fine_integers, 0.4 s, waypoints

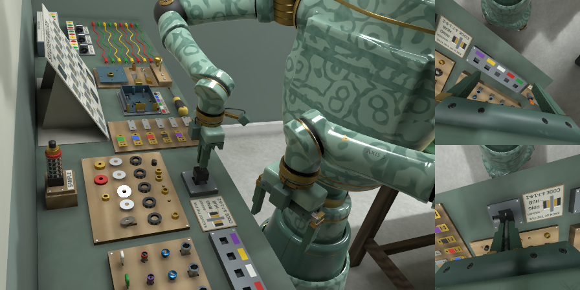R 323 -209 76, 0 -1 -100, 41 91 -1, 9. L 407 91 145, 0 0 -100, 1 100 0, 110. Base. Camera 935 341 688, -64 -53 -56, -71 69 15
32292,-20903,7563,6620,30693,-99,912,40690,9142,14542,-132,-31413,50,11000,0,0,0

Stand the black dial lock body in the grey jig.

31985,-20891,6993,6279,30057,-1590,0,40689,9146,14539,-132,-31414,50,11000,2,-6,-2
